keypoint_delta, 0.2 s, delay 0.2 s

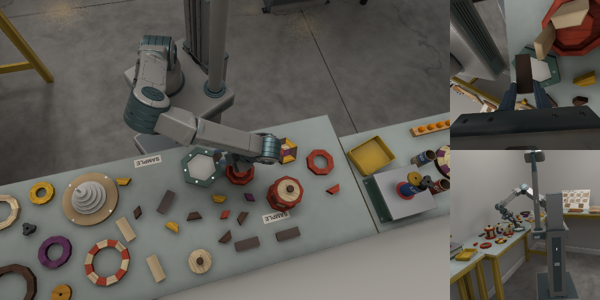R 47 974 360, -58 79 19, 37 47 -80, 31. Base. Camera 1097, 6 93 37, 100 -6 0

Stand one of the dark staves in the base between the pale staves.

R529499609510511335534481375 B500500500
